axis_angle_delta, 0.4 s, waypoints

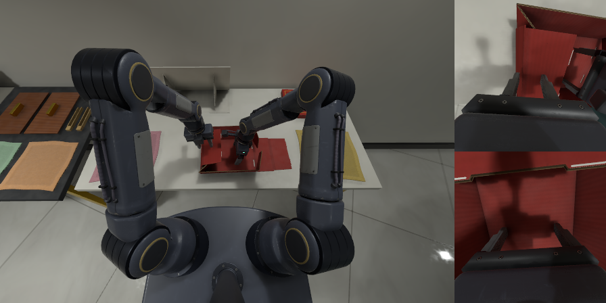R 468 -44 17, -1 20 -98, 100 4 0, 100. L 462 101 102, 1 -14 -99, 4 -99 14, 44. Base. Head 0 60. Camera 40 2 774, 50 0 -87, 0 -100 0

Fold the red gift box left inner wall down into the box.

right position: -0.1 0.0 -0.2; rotation: 1.00 0.10 0.03 0.2; gripper: 10.0
left position: -0.1 0.4 -0.4; rotation: -0.99 -0.10 0.00 1.3; gripper: 4.8
head: 0.0 -0.1
